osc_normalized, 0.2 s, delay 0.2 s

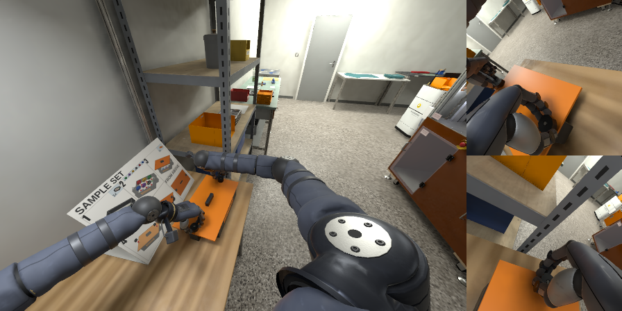R 608 -376 72, 1 0 -100, 30 -95 0, 8, tips 23 40 121, 23 57 124, 6 69 126, -10 43 56, -22 42 51. L 455 -149 73, 0 0 -100, -4 100 0, 22, tips 19 -29 124, 24 -66 125, 5 -67 124, -10 -43 56, -22 -42 51. Base. Head -41 36. Camera 120 -57 638, 61 -52 -59, -65 -76 0

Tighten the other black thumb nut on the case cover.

[0.000, 0.000, 0.000, 0.000, 0.000, 0.000, 1.00, 0.000, 0.000, 0.000, 0.003, -0.008, 0.000, 0.000, 0.000, 0.000, 0.000, 0.000, 0.000, 0.000, 0.000, 0.000, 0.000, 0.000, 0.000, 0.000, 0.000, 0.000, 0.85, 0.000, 0.000, 0.000, 0.000, 0.000, 0.000, 0.000, 0.000, 0.000, 0.000, 0.000, 0.000, 0.000, 0.000, 0.000, 0.000, 0.000, 0.000, 0.000, 0.000]
